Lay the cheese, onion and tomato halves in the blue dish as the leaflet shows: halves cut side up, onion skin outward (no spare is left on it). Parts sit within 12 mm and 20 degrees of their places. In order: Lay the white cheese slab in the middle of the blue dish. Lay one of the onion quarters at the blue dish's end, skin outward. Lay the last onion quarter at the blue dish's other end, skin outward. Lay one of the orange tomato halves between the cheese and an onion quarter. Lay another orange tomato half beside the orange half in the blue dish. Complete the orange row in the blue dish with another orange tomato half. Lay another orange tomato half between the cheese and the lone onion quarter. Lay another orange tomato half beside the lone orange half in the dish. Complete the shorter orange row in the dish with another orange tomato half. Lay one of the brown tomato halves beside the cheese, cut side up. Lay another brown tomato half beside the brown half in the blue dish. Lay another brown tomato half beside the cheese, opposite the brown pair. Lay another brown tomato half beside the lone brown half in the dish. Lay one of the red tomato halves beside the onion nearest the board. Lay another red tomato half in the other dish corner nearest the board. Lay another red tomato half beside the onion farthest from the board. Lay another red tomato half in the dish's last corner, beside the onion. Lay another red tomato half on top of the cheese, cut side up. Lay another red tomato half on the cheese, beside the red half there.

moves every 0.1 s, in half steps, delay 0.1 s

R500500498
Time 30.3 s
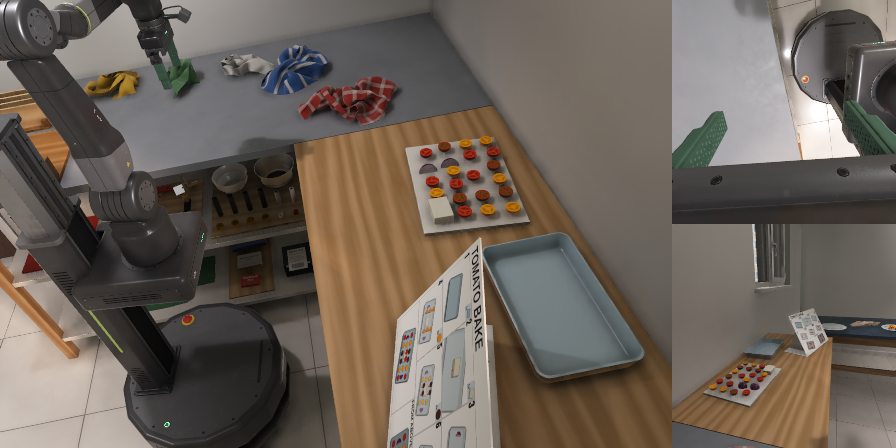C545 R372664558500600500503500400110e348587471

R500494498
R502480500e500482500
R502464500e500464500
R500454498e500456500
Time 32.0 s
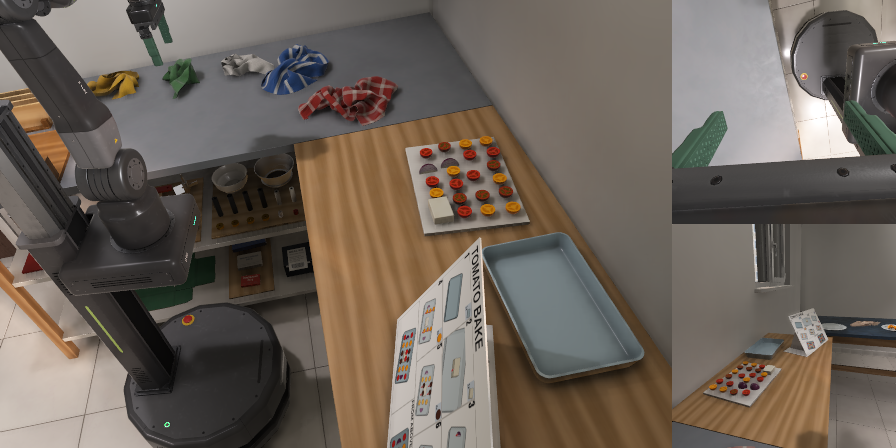C545 R372647558500600500503500400110e348571470

B533476487
B541470484
B547466482
B550464481
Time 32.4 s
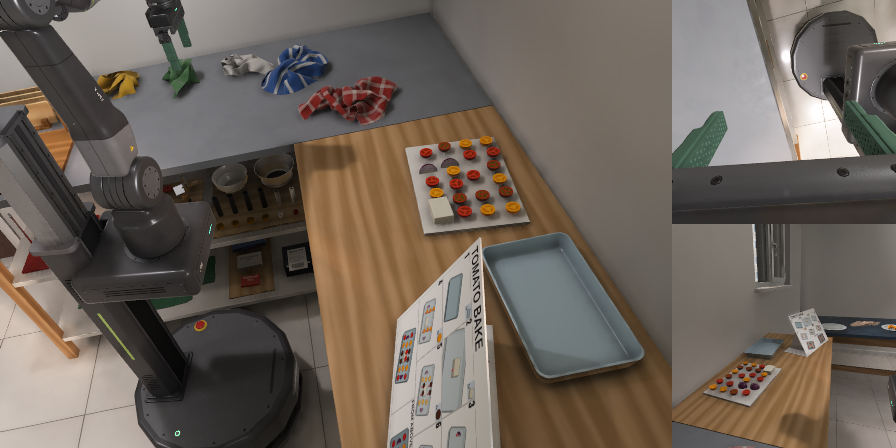C545 R389647547500600500500500400110e362571460

B551463481
B549463481
B546466482
B541470484
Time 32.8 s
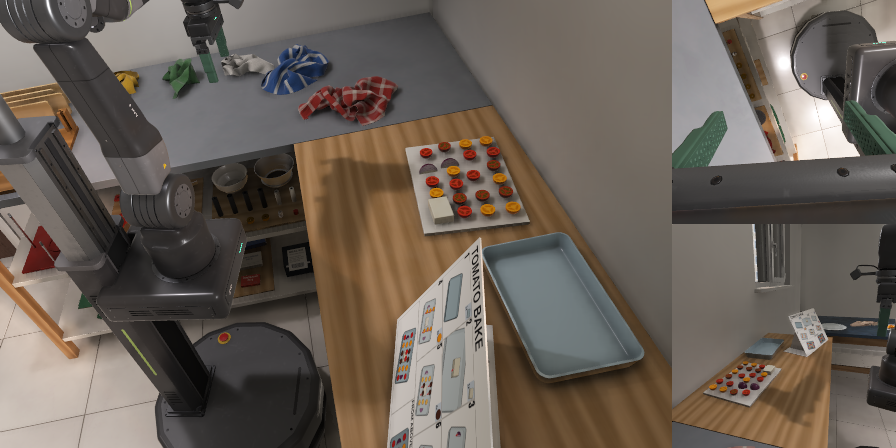C545 R416647527500600500494500400110e383571443

B534476487
B525482490
B515489494
hold
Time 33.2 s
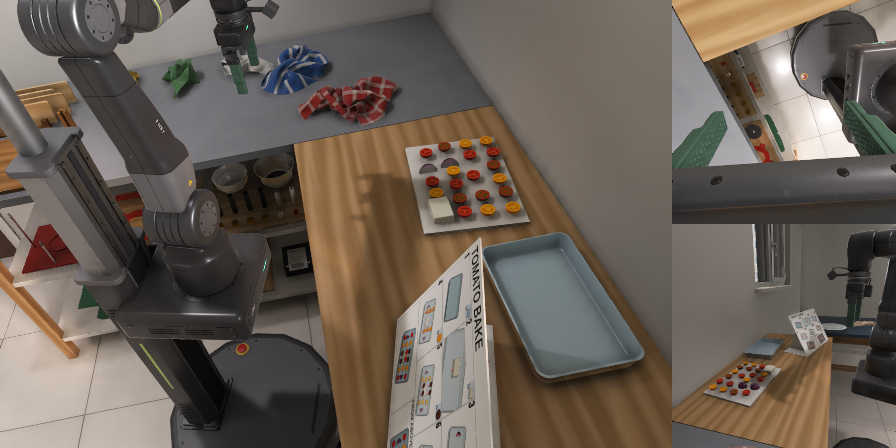C545 R434647513500600500490500401110e397571430

hold
hold
hold
hold
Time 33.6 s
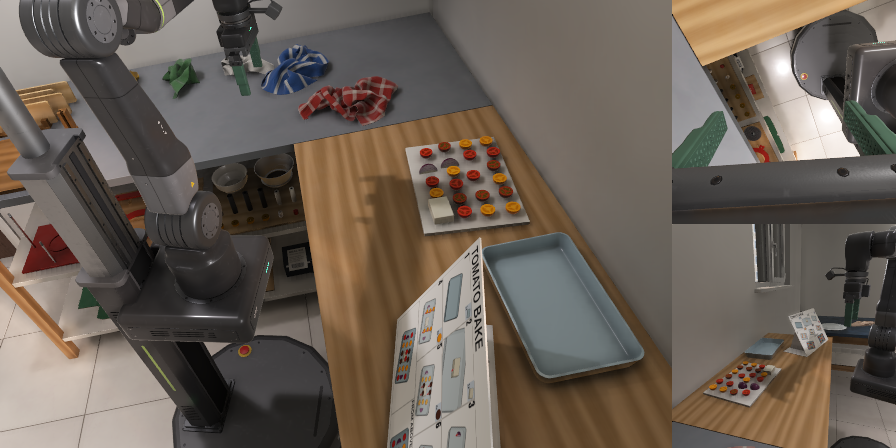C545 R434647512500600500489500401110e398571429

E502504
E514524
E532555
E550585
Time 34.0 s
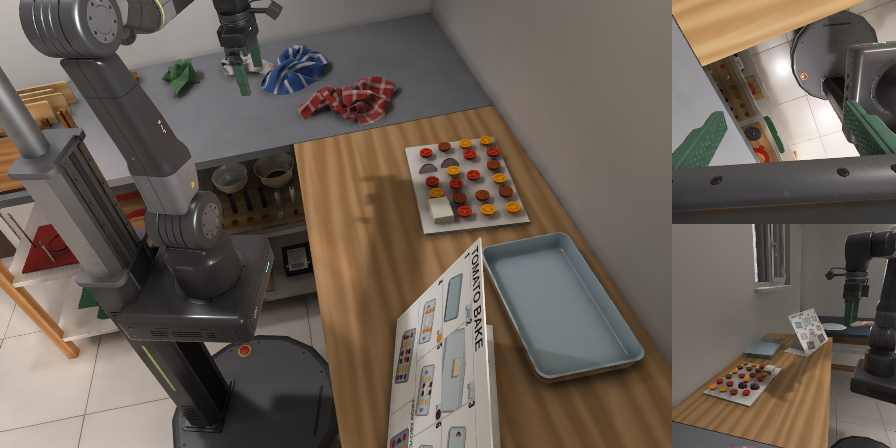C545 R435647512500600500489500401110e398571429

E559601
E557597
E542573
hold
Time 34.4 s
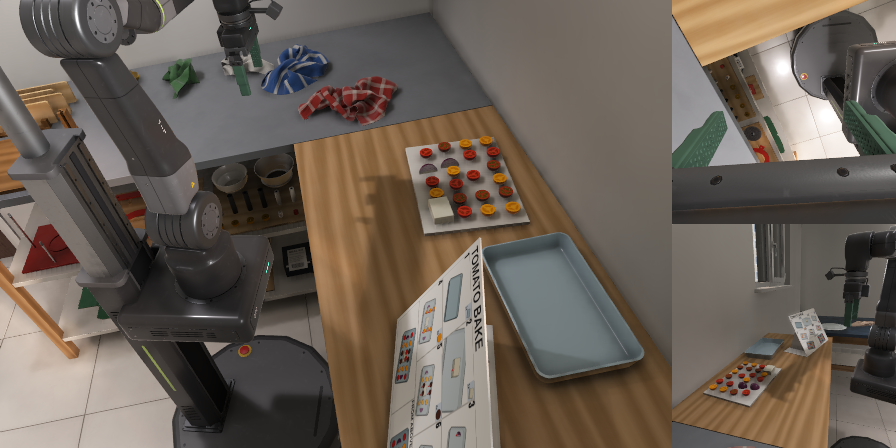C545 R435647512500600500489500401110e398571429

hold
hold
hold
hold
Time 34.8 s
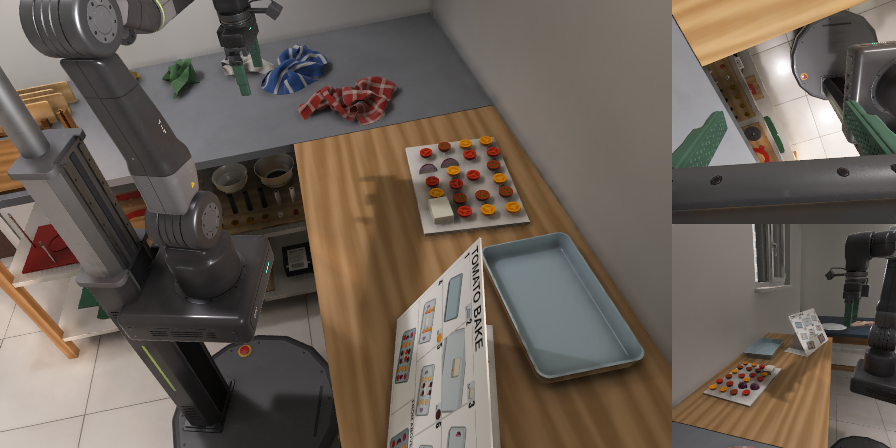C545 R435647512500600500489500401110e398571429

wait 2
R527512491500496500460
R554528483500490500460
R575538477500476500460
R585544472500462500460
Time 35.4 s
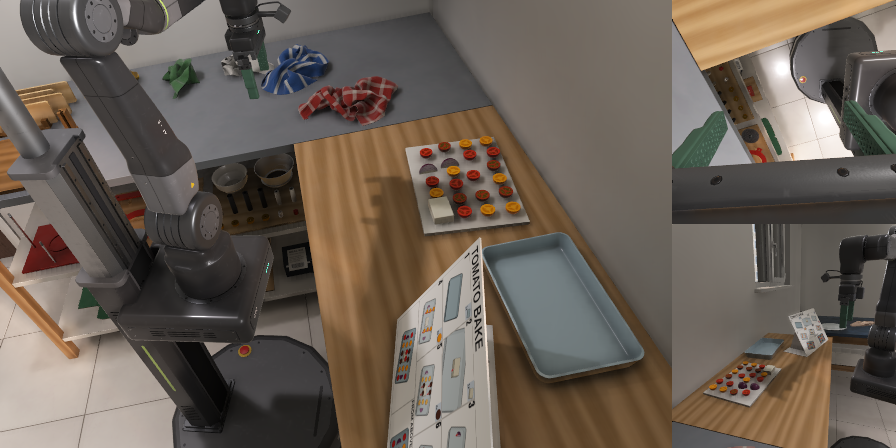C545 R440650510500600500493500400100e398570431

R589546471500454500478
R589546471500450498500
R589546473500450498500
R589548473500450498500
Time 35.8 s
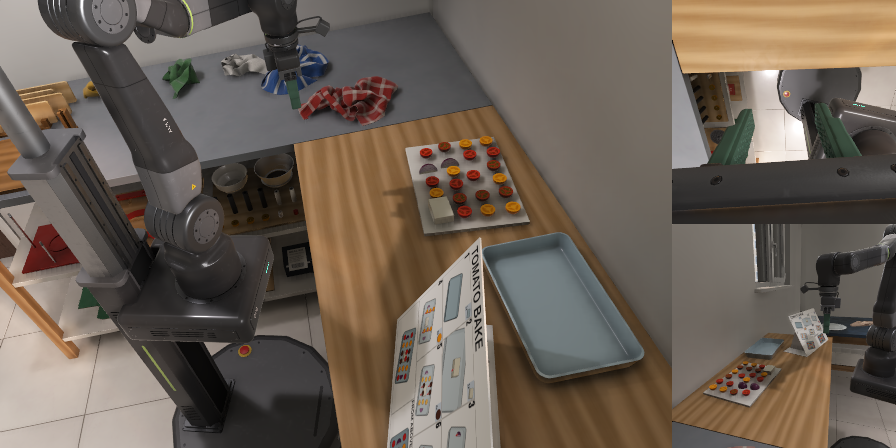C545 R459660505499600500525500403056e402570439

R591548473500450498500
R589548471500450498500
R589548471498448498500
R589548473498448498500
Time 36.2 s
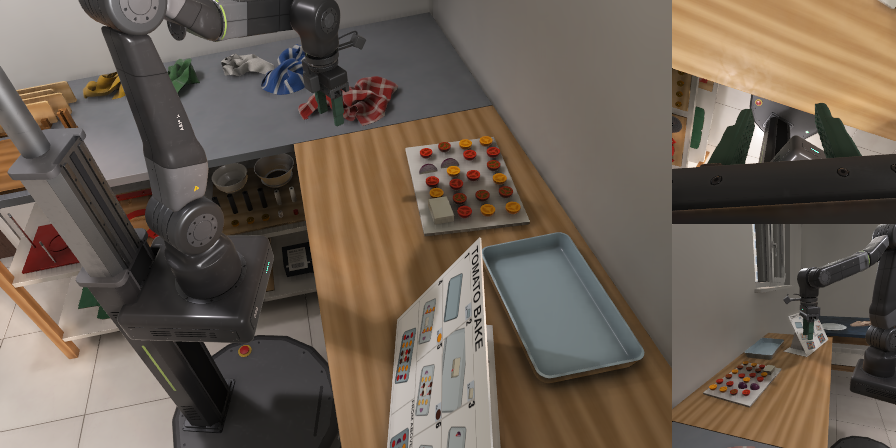C545 R479671499499600501559501419056e412571450

R587550472500450498500
R587550472500450498500
R585552472500450498500
R585552474500450498500
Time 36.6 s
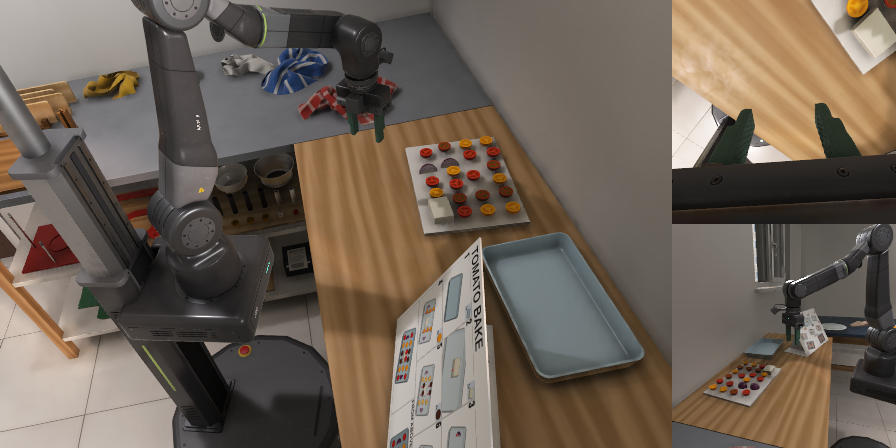C545 R498682493499600500585501448056e427575458

R585552474500448498500
R583554472500450498500
R583554472500454498500
R581554476500460498500
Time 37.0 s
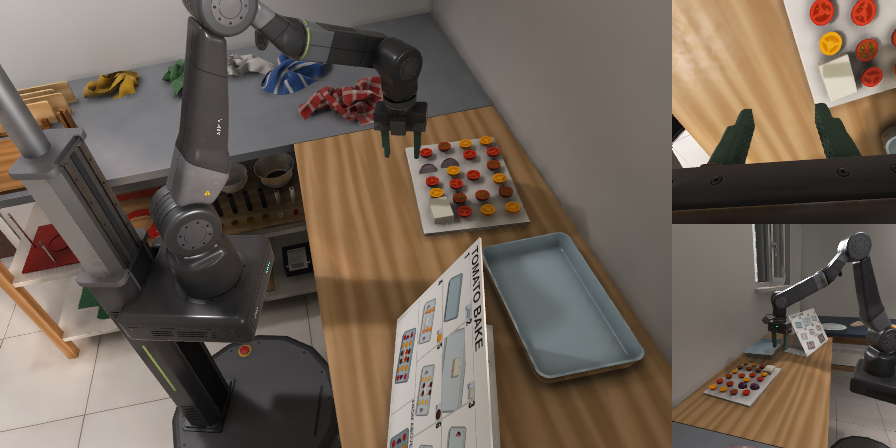C545 R514692488499600500598501479056e444583463

R570550479500474500500
R558544480500486500500
R544538484
R529530489
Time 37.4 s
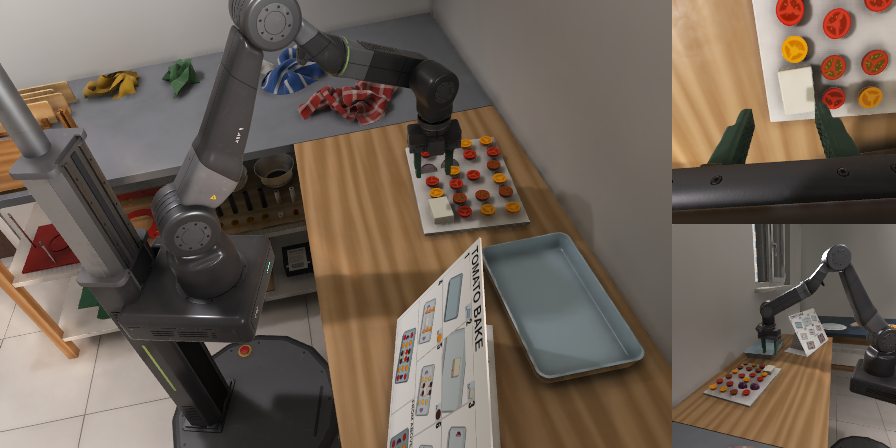C545 R533705483499600500600501505056e460592465

R515516493
hold
R498498500500500498500
hold
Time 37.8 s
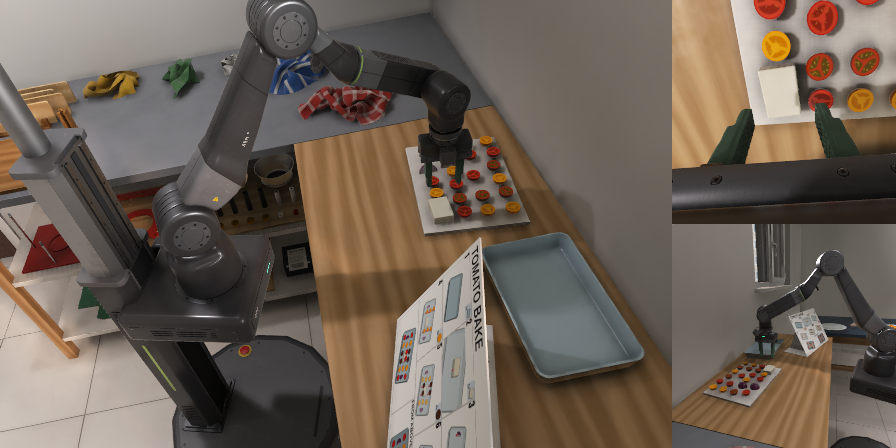C545 R537709481499600500600501505056e464596466

R496502500
R494516497500498500500
R492532497
R494542497500496500500
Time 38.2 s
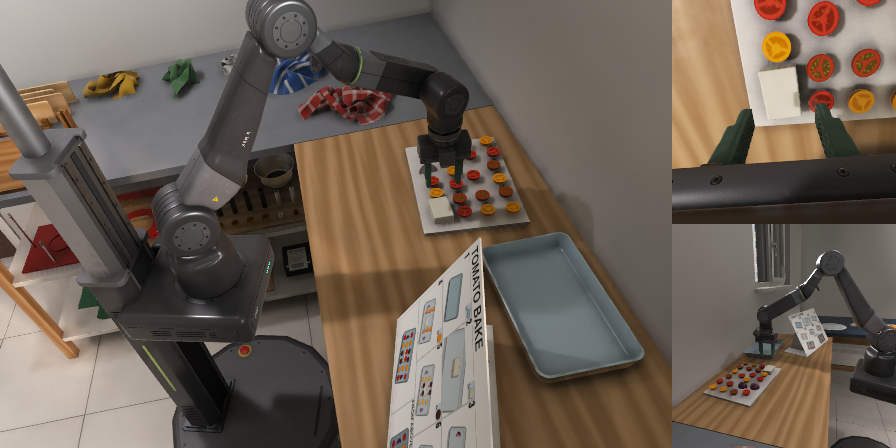C545 R537711481500600500600500506056e464596466

R492546497500494500500
R492542497
R492534497500496498500
R496518498
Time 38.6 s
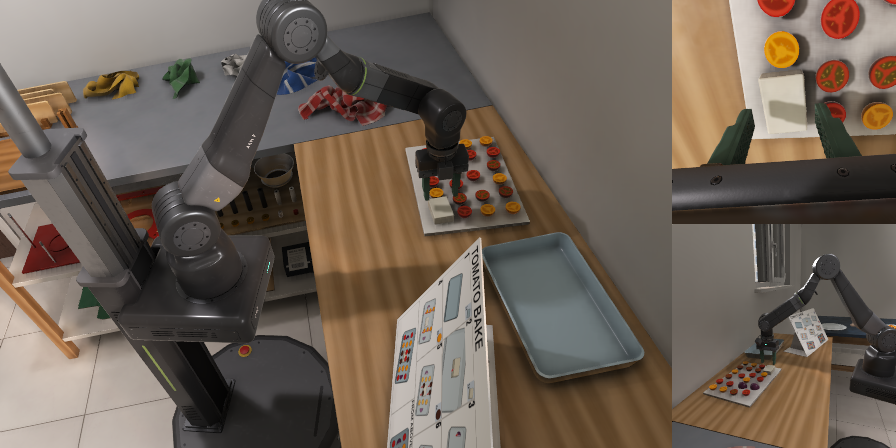C545 R536721481499600500600501509056e468600468

hold
hold
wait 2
R496498498
R496496498
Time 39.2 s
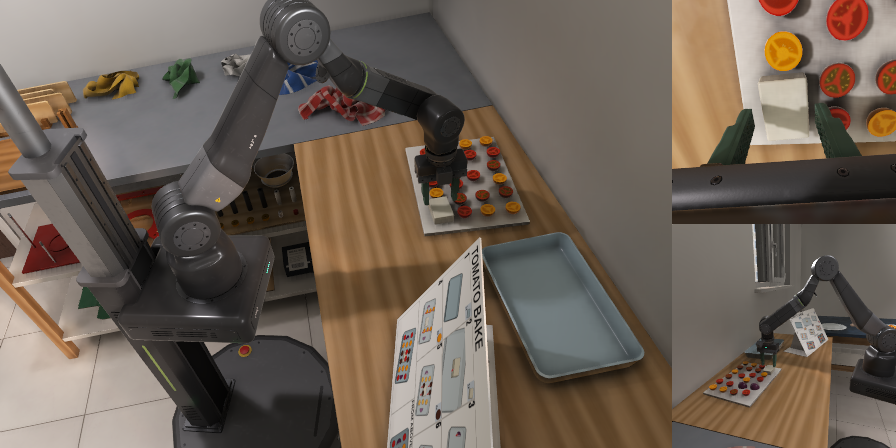C545 R535723481500600500599500510056e469601469

R496496498
hold
hold
hold
R500516500500502500500
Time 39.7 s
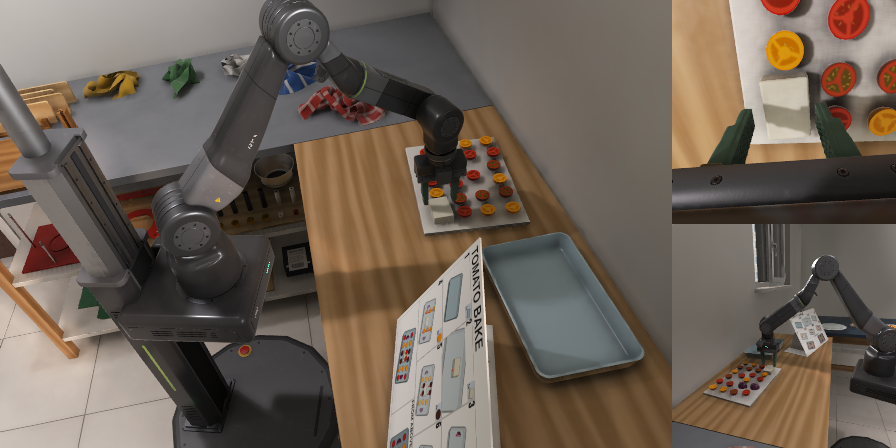C545 R535723481500600500599500510056e469600469

R502534500
R500538498500502500500
R498530498
R498516498
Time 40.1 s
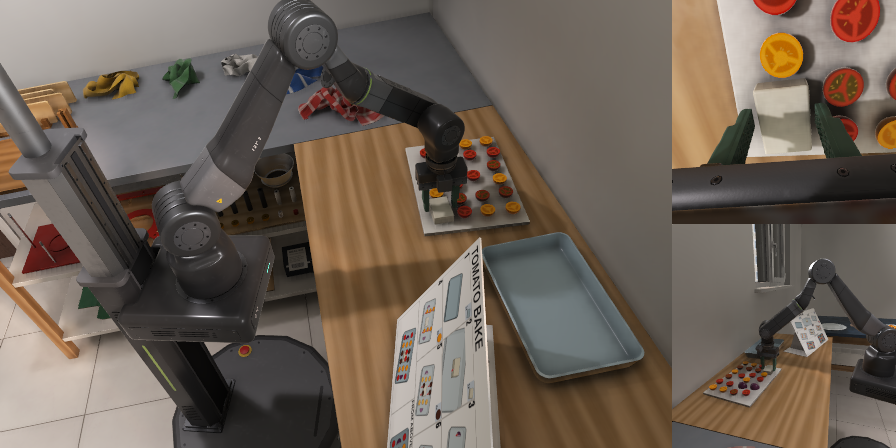C545 R536730481500600500600500509056e472604470

hold
R498498498
R496498498500500500488
hold
R498498500
hold
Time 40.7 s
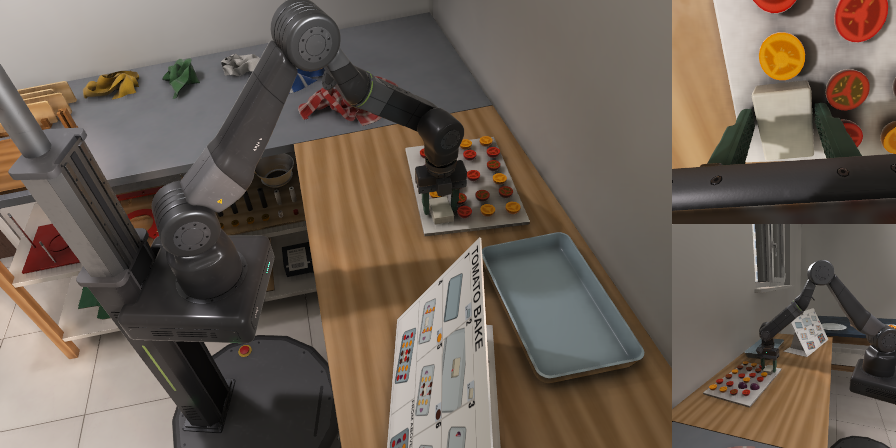C545 R535731481500600500600500509056e473605470

hold
hold
R498496498500500500496
R498478498
R498458498
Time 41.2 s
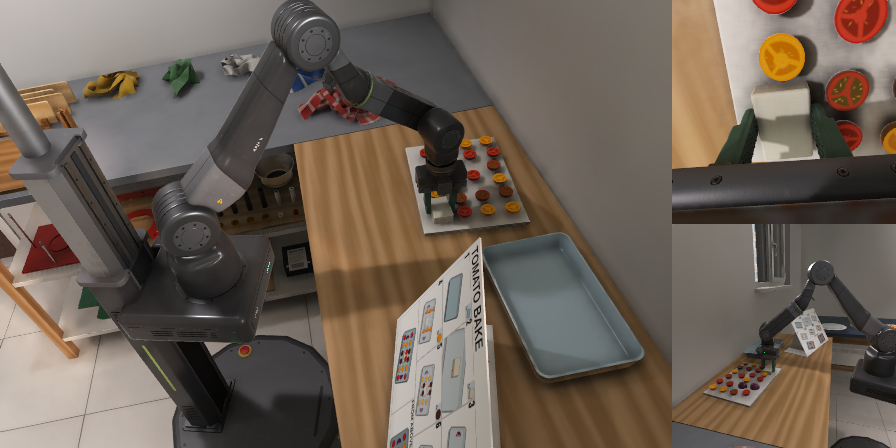C545 R535731481500600500600500509048e473605470

R498452498
R498456498
R498474500
R498490500
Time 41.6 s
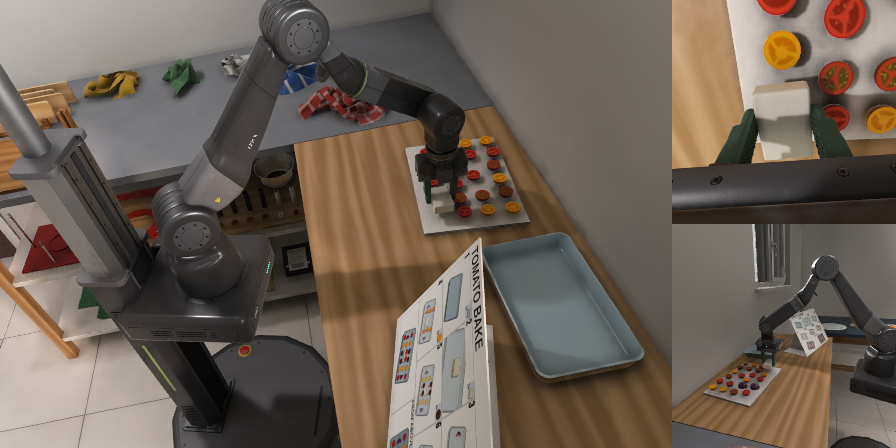C545 R535721481500600500600500509047e469600468

hold
hold
R512488475
R529478449
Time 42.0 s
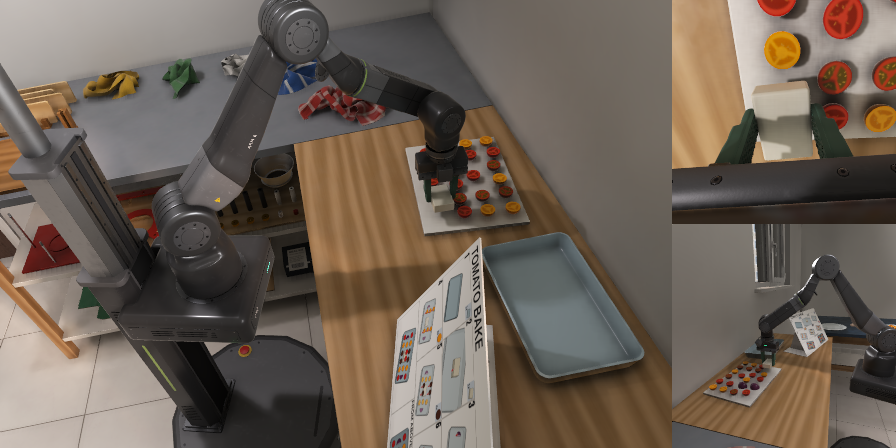C545 R536721481500600500600500509047e468600468

R543476428500498500500
R550476417
R555480409500498500500
R555482407500496500500
